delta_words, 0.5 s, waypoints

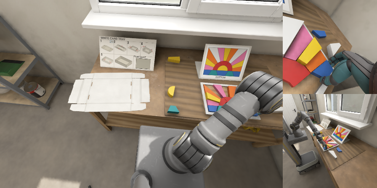R 664 651 258, 0 100 0, 99 0 13, 42, tips 12 12 105, 18 68 105, 3 64 106. Base. Camera 691, 0 86 51, 100 0 0

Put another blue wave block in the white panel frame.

R right 1 up 1 tipaway 0 open 11t500493500i500506500m500508500 B500501500
